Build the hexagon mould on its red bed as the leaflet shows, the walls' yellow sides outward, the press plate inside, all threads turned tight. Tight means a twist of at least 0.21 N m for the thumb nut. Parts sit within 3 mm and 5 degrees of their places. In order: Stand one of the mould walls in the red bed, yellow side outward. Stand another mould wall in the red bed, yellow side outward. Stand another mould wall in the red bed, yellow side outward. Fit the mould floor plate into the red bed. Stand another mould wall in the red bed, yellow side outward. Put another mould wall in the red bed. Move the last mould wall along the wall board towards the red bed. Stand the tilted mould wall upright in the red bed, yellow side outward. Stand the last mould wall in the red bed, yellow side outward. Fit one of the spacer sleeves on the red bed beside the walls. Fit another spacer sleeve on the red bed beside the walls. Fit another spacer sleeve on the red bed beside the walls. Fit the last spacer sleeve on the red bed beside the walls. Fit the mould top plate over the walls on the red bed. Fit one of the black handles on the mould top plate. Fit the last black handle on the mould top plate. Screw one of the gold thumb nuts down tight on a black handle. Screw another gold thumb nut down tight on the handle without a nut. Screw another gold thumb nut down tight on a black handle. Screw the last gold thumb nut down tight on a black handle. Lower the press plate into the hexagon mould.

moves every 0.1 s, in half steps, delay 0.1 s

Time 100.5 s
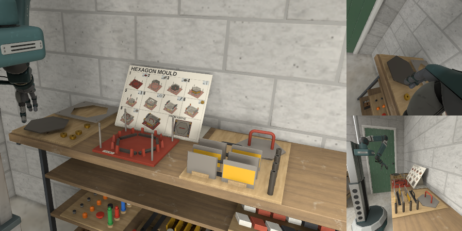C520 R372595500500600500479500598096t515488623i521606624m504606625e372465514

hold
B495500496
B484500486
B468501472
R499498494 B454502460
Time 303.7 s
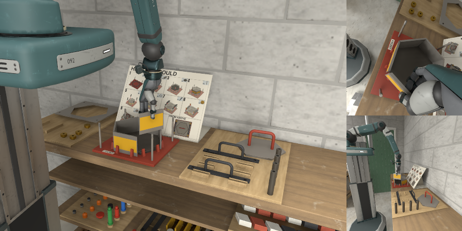C520 R485596503540580455447560559000t519559615i523571599m505574605e464459472

hold
R499512502
R499526502
R497542500
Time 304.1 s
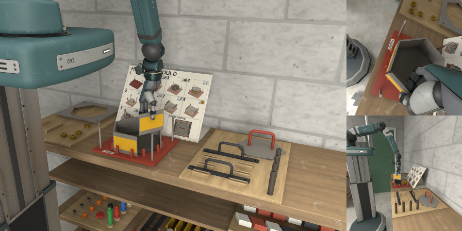C520 R484598503540580455447560559000t519559615i523571599m505574605e465462473

R498550503
R492550507
R490540513
R490532510
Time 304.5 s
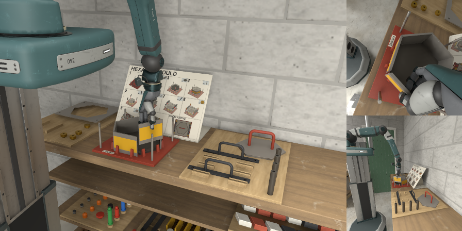C520 R483608505540580455447560559000t520559615i523571599m505574605e465471475

R492528507
R498526503
R499522502
R500512500
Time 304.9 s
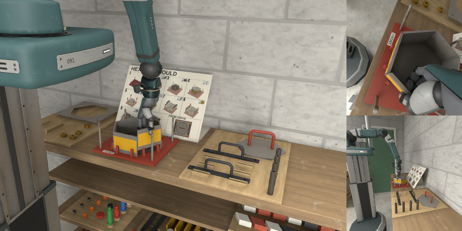C520 R483614506540580455447560559000t520559615i523571599m505574605e464477476

hold
hold
hold
hold
R500506500
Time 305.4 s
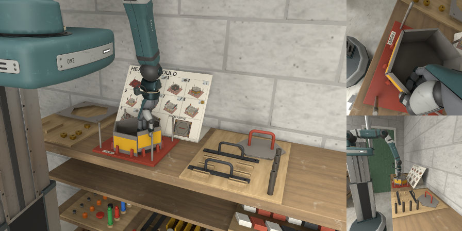C520 R483615506540580455447560559000t520559615i523571599m505574605e464477477

R498514499
R498516499
R500512500
R499510502
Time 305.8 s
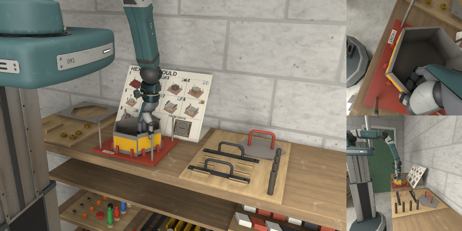C520 R483618506540580455447560559000t520559615i523571599m505574605e465480477

R500510500
R498506499
hold
hold
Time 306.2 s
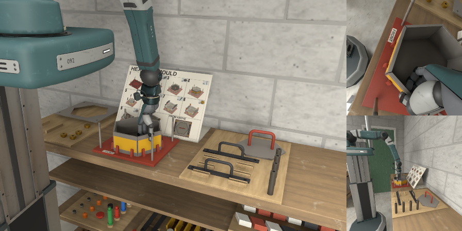C520 R482619506540580455447560559000t520559615i523571598m505573604e465482477

hold
Rt497483507i500499500m500499500
Rt498482508
Rt498482508
R500502500t498484505i500501500m500501500
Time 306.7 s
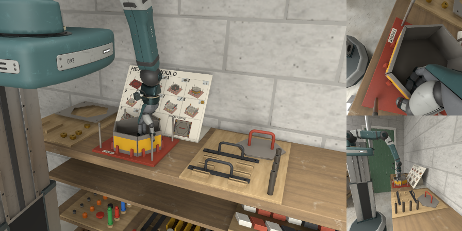C520 R482619506540580455447560559014t517543623i523570598m505573604e464481477

Rt498493501
hold
Rt499500500
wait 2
R500484500
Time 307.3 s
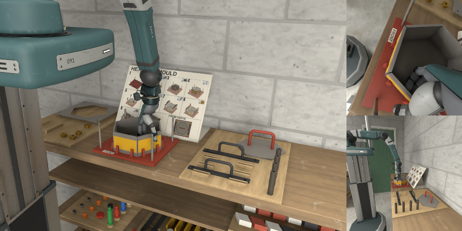C520 R482620506540580455447560559022t515536624i523571599m505574604e465482477

R500466500
R500446500
R500434497
R500426497
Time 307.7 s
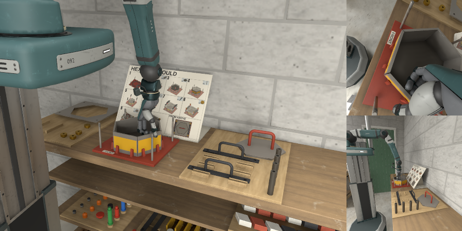C520 R482612506540580455447560560022t515536624i523571599m505574604e464473476

R500426500
R500440500
R500458500
R500480500
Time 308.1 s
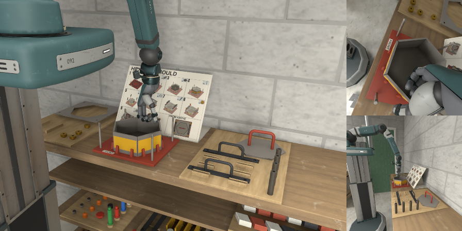C520 R482598506540580456447560560022t515536624i523571599m505574604e463462473

R500492500
hold
R500500500
B500500501
B500500507
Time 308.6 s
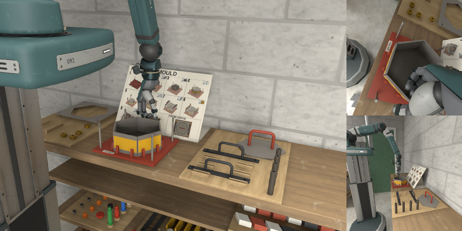C520 R482597506540580455447560559022t515536624i523571599m505574604e463461473

B500500518
B500500533
B500500546
R497500500 B500500557
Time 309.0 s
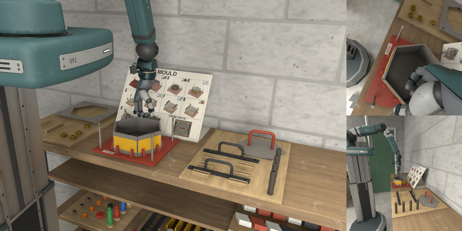C520 R476597509543580458443560556022t515536624i523571599m505574604e457461476

R497500500 B500500566
B500500574
B500500578
B500500580
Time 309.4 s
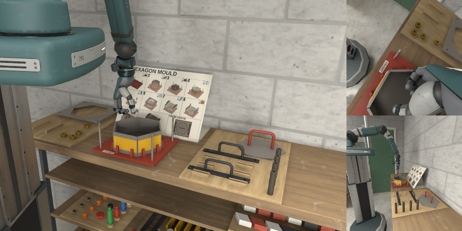C520 R454597519550580467433560544022t515536624i523571599m505574604e441461483

B500500580
R500498500 B500500577
B500500571
B500500563
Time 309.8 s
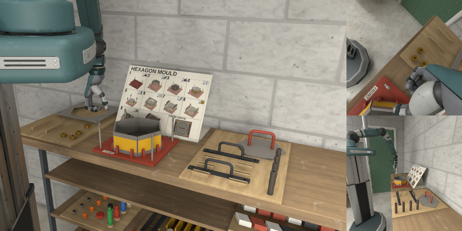C520 R427597524556580479425560528022t515536624i523571599m505574604e423461486

R501500498 B500500554
B500500541
B500500528
R503500500 B500500514
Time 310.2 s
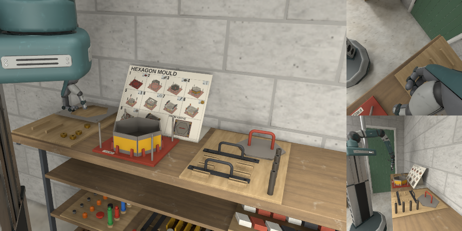C520 R410597524559580487422560517022t515536624i523571599m505574604e413461486

R504500501
hold
hold
hold
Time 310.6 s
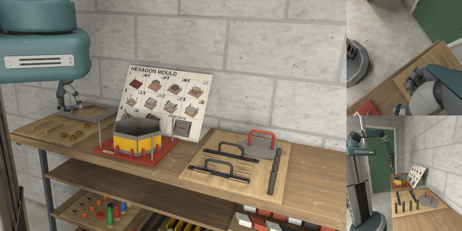C520 R408597524559580488422560516022t515536624i523571599m505574604e412461486

hold
Rt500497501i500501505m500500501
Rt499485503i499508518m500505507
Rt499469502i499522525m500515515
Rt500460499i498528519m499524517
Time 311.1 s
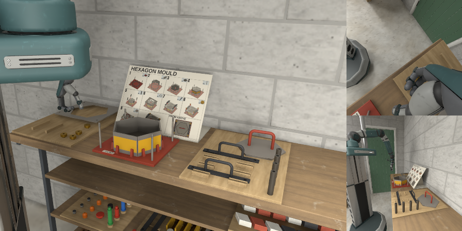C520 R409597524559580488422560516035t515527627i523577612m505577610e412461486

Rt501466496i499523507m499524512
hold
Ri500504499m500509502
hold
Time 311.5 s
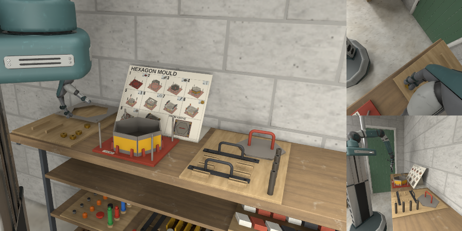C520 R409597524559580488422560516096t515489624i521604625m504603625e412461486

Rt500501500i500498500m500497500
R508500499500504500500t500514501i500488501m500488500
R522500497502510501500t500516501i500485501
R545500497504518501500t500514501i500488500m500488500
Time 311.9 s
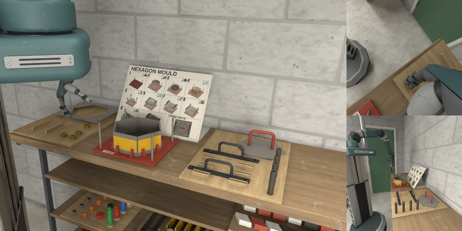C520 R409597523559580487422560518086t516496624i521597626m504598625e413461486

R565500494506526502500t500512500i500489500m500488500
R589500492509534502500t500513500i500488500m500488500
R606500490510540503500t500512500i500488500m500488500
R616498490512546501500t500511500i500488500m500488500
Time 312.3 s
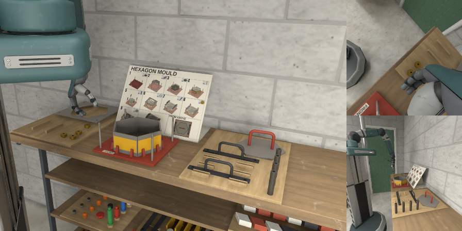C520 R424597522554581479427558536055t516513625i521581626m504583626e425458487

R620498488512548501500t500509500i500490500m500488500
R621500486512548501500t500508500i500494500m500495500
R622500487512548501500t500503500i500496500m500495500
R622500485512548501500t500499500m500499500
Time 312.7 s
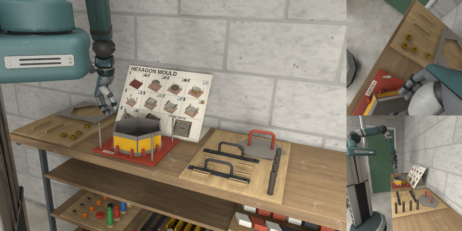C520 R448597519544584469443553563033t515523625i521570626m504572626e442456485

R624500479512548501500t500505499i500495499m500496499
R623500473513548500500t500502500i499500500m500499500
R621498466513548500500i500501500m500499500
R619498459513550500500
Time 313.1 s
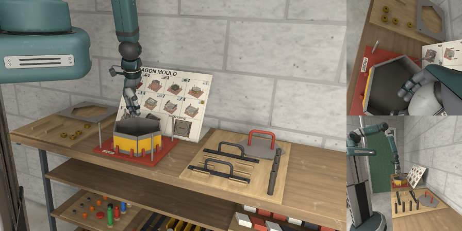C520 R472597515532587463469547583027t516526624i521567625m504569625e459455481

R618500454513550500500
R614500449514548498500
R610500441514546498500
R608500437512546497500
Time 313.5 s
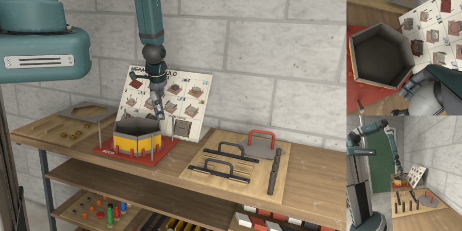C520 R494597505519591462500538592029t515525625i521569625m504569625e475454473

R606500433512548497500
R604500428512548497500
R604500426514546495500
R604500426514546495500
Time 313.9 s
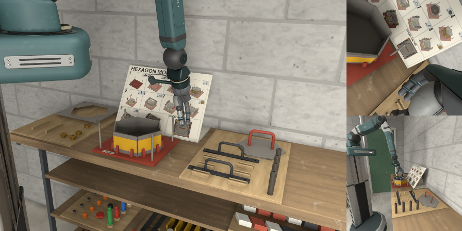C520 R514597492508594466532530590029t515525625i521569625m504569625e488455463

R604500426514546495500
R604500426514546495500
R601500426514546495500
R601500426514546495500
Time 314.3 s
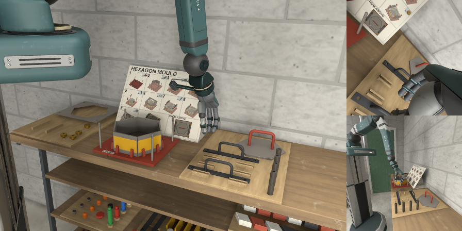C520 R535598478501597474561520577029t515525625i521569625m504569625e499457451

R602500424515544494500
R601500423515544494500
R599500422515544494500
R597500425518544493500
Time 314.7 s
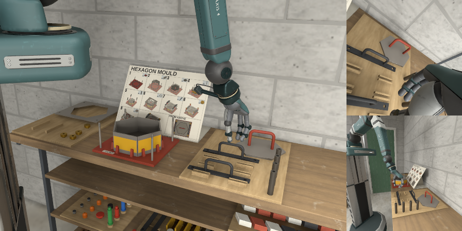C520 R555598464497599485583511555029t515525625i521569625m504569625e507460439

R592502432518540493500
R579508442515534494500
R562520451511526496500
R544534465508518496500
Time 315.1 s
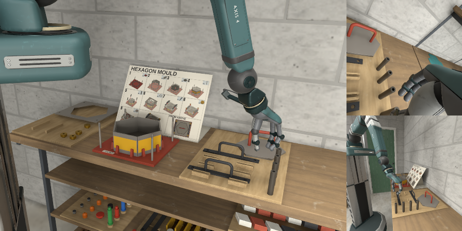C520 R572599452498600497595503531029t515525625i521569625m504569625e512467430

R527548478505512496500
R514548488
R505540494501502498500
R501526496
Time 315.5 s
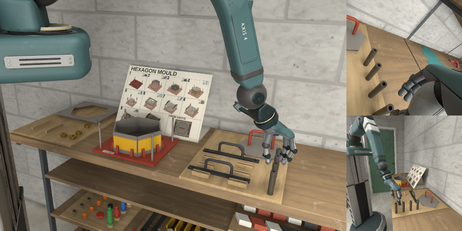C520 R577608448500600500597500524029t515525625i521569625m504569625e514476428

hold
R500502500
hold
hold
hold
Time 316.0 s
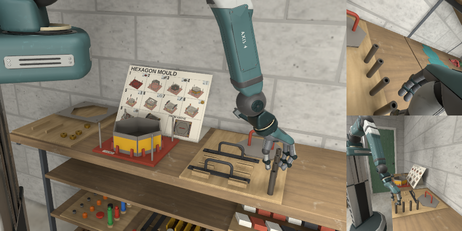C520 R577610447500600500597500524029t515525625i521569625m504569625e514478428

R500512503
R500528503
R499544502
R499548502
R499544502
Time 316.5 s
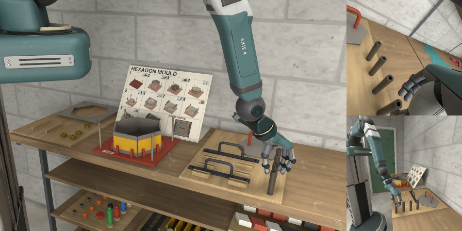C520 R577617448500600500597500524029t515525625i521569625m504569625e515485428

R500534500
R500520500
hold
hold
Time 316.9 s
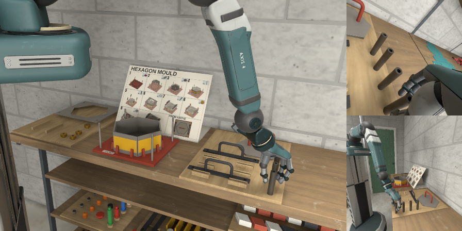C520 R577622448500600500597500524029t515525625i521569625m504569625e515490429

hold
Rt500506500i500495500m500495500
hold
Ri500495500m500495500
Rt500505500i500495500m500495500
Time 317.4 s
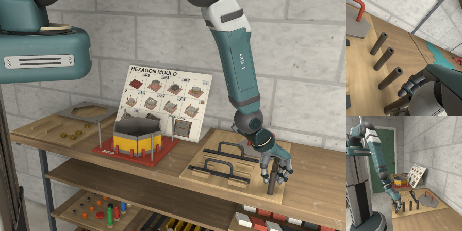C520 R577622448500600500597500524020t516530625i521564625m504565625e515490429

Rt500505500i500495500m500495500
Rt500505500i500495500m500495500
Rt499500500m500495500
Rt500503499i500498499m500499499
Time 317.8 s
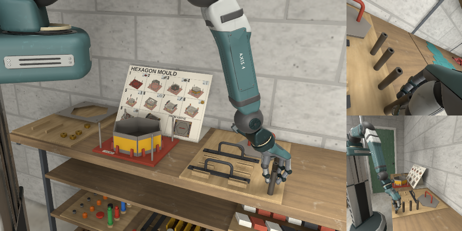C520 R577622448500600500597500524012t516533625i521560626m504559626e515489429

Rt500508498i499496499m500499499
Rt501513496i499495498
R500500497t501513496i499493498m500497499
Rm500496498
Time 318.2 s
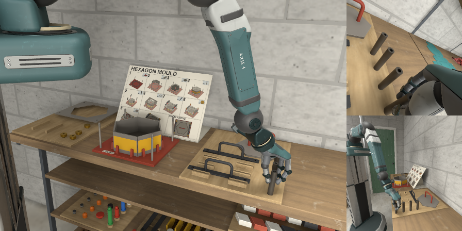C520 R577622448500600500597500524010t515535624i521560626m504560626e515489428

R501490498t501510497i500492497
R500474500
R500452500
R500432500
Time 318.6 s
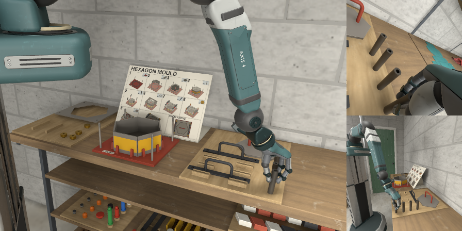C520 R577619448500600500597500524009t515535624i522559625m504559625e515485428

R502414501
R502398501
R495398506499498502500
R488412513499496502500
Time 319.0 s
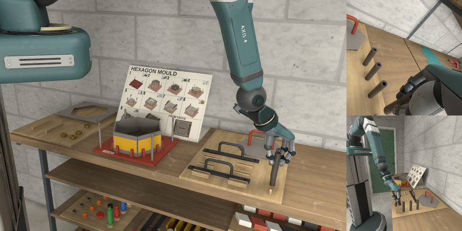C520 R577601448500600500597500524009t515535624i522559625m504559625e512467428

R475436529500492500500
R459460547500488500500
R445480566499484502500
R432492579499480502500
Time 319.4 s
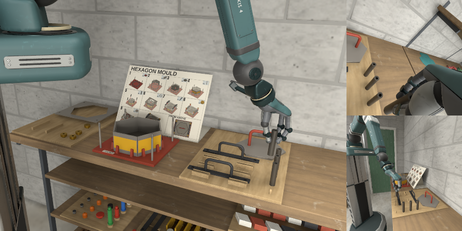C520 R571589455501600500595500531009t515535624i522559625m504559625e507457432

R422498589500478500500
R420500592500476500500
R420500592500476500500
R422500594500476500500
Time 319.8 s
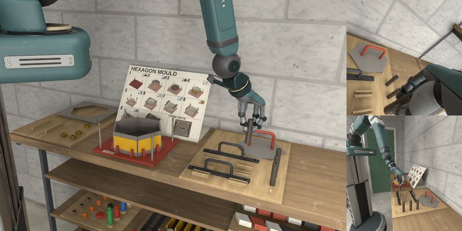C520 R556589472501600499589500545009t515535624i522559625m504559625e502454443

R420500592502476501500
R419498594502476501500
R418498596502476501500
R419500594502476501500
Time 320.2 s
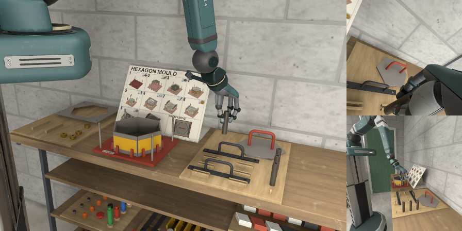C520 R540589491501600499580500560009t515535624i522559625m504559625e494453455

R419500594502476501500
R419500594502476501500
R419498594502476501500
R417498593502476501500
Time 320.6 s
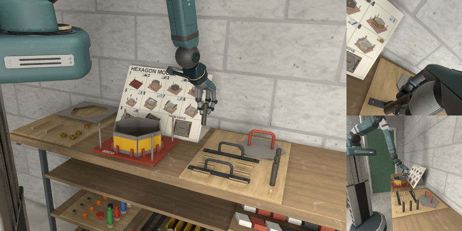C520 R524589509500600500569500573009t515535624i522559625m504559625e485454465

R418498591500476500500
R420500590500476500500
R427502580500480500500
R438506569502484501500t503510497
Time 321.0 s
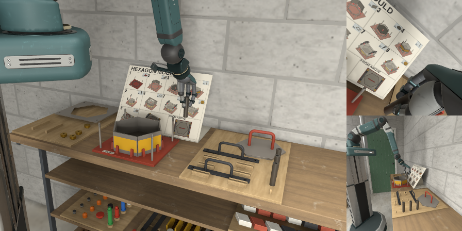C520 R509589527500600500555500583009t515535624i522559625m504559625e475456473

R455512549500488500500
R473520529500492500500
R488518513
hold
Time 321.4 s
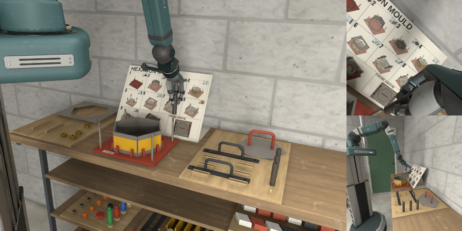C520 R501593536500600499549500587009t516535624i522559625m504558625e472460477

R497502500
hold
hold
R498502499
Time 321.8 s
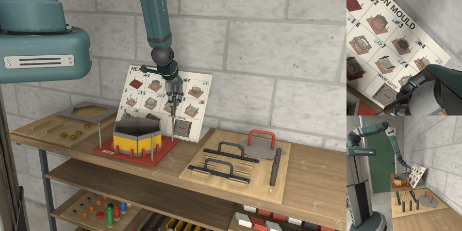C520 R500593537500600500549500587009t516535624i522559625m504558625e472460478

R498508499
R498508499
R500506500t501511497m500498500
R501506498
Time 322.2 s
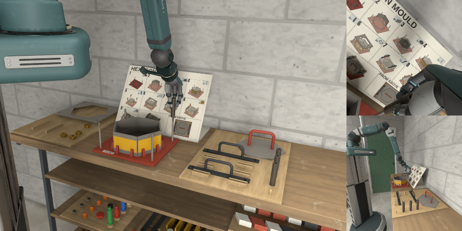C520 R500595536500600500549500587009t516535624i522559625m504558625e472462478

R501510498
R501514498
R500520500
R500532500
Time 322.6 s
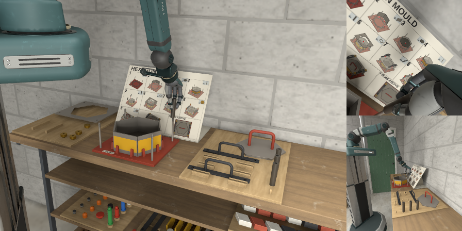C520 R500597536500600500549500587008t516535624i522559625m504558625e472464479

R498542499
R498554496
R498556499t500510497m501496498
R498566496
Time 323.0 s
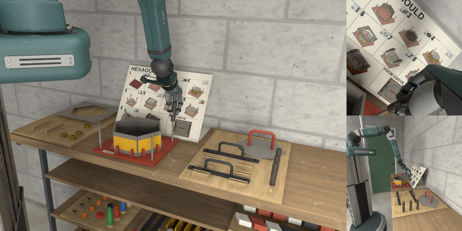C520 R500606536500600500549500587008t516536624i522558625m504559626e473472480

R500570497
R501560498
R500550497
R500536497
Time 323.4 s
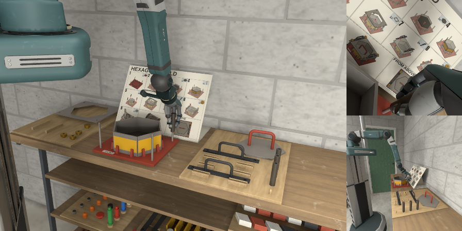C520 R500619536500600500549500587008t516536625i522558625m504559626e474484482

R501524498
R501512498
hold
hold
